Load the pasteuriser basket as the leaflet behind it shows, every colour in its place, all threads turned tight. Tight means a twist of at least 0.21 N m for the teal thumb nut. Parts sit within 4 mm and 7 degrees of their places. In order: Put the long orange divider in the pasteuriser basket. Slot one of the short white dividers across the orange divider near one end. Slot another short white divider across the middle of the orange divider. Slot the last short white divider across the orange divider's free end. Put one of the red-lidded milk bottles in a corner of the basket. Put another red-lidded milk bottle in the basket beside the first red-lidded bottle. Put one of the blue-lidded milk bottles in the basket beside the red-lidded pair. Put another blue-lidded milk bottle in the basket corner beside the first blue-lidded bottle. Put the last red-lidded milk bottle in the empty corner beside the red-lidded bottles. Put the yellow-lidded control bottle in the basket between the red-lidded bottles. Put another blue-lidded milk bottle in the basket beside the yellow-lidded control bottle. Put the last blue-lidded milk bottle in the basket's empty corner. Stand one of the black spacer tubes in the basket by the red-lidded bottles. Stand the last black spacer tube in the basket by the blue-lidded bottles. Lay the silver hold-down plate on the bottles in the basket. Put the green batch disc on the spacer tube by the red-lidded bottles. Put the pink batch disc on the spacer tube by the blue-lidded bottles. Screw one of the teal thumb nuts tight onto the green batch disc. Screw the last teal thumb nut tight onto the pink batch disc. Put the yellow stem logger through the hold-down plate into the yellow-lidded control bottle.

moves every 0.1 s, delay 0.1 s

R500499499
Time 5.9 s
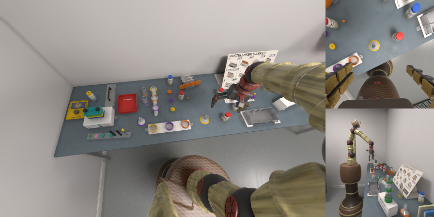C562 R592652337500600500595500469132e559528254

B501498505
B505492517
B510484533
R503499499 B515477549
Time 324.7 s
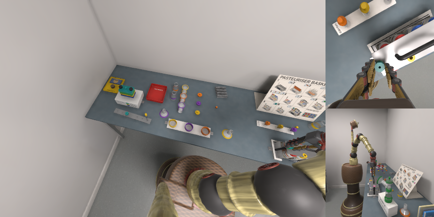C562 R701689290500600500569500427026e620559261

R500498500501559499500
R500498500501558499500
R500498499501558500500
R500498499501558500500
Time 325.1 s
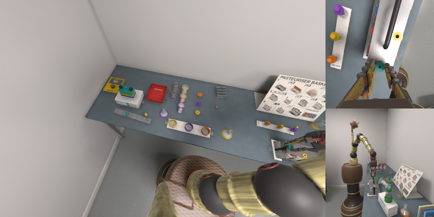C562 R701690290500600500484500401026e620559261

R500498499501558499500
R500498499500558499500
R500497499500558499500
R500497499500558499500
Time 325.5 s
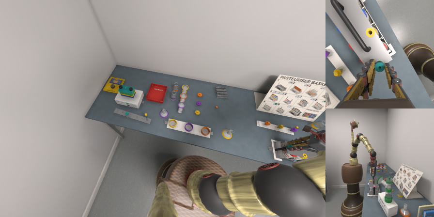C562 R701690290500600500423500436026e620559261

R500497499500558499500
R500497499500558499500
R499497499501558499500
R499497499500558500507
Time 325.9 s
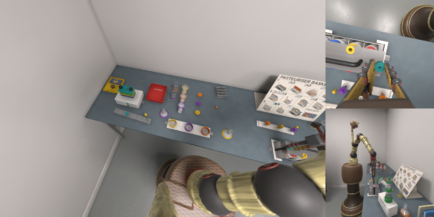C562 R701690290500600500401500511026e620559261

R499497499500558500500
R499497499500554500510
R499497499500535500507
R498498499500514500500
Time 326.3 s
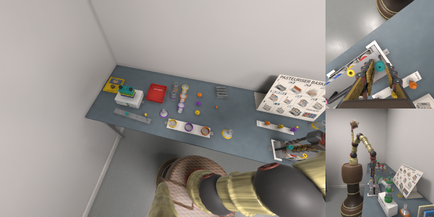C562 R701689290500600500437500577032e620558261

hold
R498499499500496500500
R499499499500477500500
R499498499500457499500
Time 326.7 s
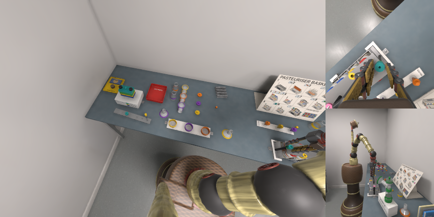C562 R701689290500600500437500578033e620559261

R499498499500445499500
R498498499500443500500
R498498500500443500500
R499498500500443500500
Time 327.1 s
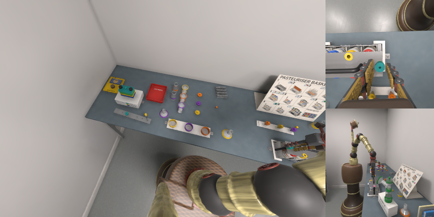C562 R701689290500600500401500513033e620558261

R499498499500442500500
R499498499500442500500
R499498499500442499500
R498498499500443499500
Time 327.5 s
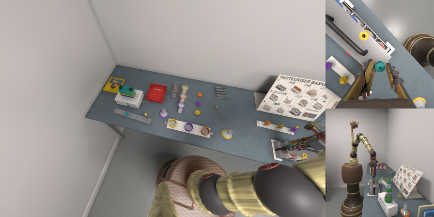C562 R701689290500600501422500437033e620559261

R498498499499443500500
R499498499499443500500
R499498500500442500500
R499498500500442500500
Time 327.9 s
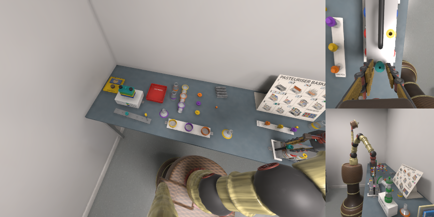C562 R701689290500600500492500400033e620559261

R499498499500442500500
R499498499500443499500
R498499499500443499500
R498498499500443500500
